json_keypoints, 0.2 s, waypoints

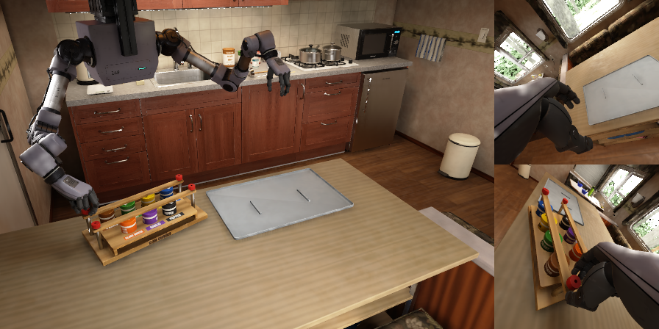R 539 -401 966, 1 -1 -100, 68 74 0, 31, tips 15 23 124, 23 70 125, 5 70 125, -11 40 66, -27 38 60. L 539 459 1214, 0 0 -100, -100 -1 0, 66, tips 15 -6 125, 24 -88 125, 5 -87 126, -11 -40 66, -27 -38 59. Base. Camera 1632 -601 1673, -68 56 -48, 63 78 1
{"right": {"points": [537.0, -399.7, 1086.1, 521.2, -419.6, 966.0, 556.0, -381.7, 966.1], "thumb": [14.9, 23.4, 124.4], "index": [22.5, 69.8, 125.4], "middle": [5.0, 69.8, 124.8], "ring": [-11.3, 40.1, 65.8], "little": [-27.0, 37.6, 59.8]}, "left": {"points": [538.6, 458.6, 1333.8, 495.5, 458.7, 1213.8, 581.9, 459.5, 1213.8], "thumb": [15.3, -6.1, 124.6], "index": [24.2, -87.5, 125.4], "middle": [5.0, -87.4, 125.7], "ring": [-11.3, -39.9, 65.8], "little": [-27.1, -37.7, 59.0]}, "base": [0.0, 0.0, 0.000]}

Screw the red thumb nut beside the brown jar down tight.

{"right": {"points": [538.8, -401.7, 1088.0, 532.7, -423.7, 967.9, 546.9, -378.4, 968.2], "thumb": [14.9, 26.9, 124.4], "index": [22.5, 66.3, 125.4], "middle": [5.0, 67.3, 125.3], "ring": [-11.5, 40.0, 64.7], "little": [-27.2, 37.1, 59.5]}, "left": {"points": [539.4, 459.5, 1333.7, 495.5, 458.8, 1213.9, 582.6, 459.3, 1213.6], "thumb": [15.3, -5.9, 124.4], "index": [24.5, -88.1, 125.4], "middle": [5.0, -87.5, 124.9], "ring": [-11.6, -40.0, 65.0], "little": [-27.1, -37.8, 59.1]}, "base": [0.1, 0.5, 0.000]}
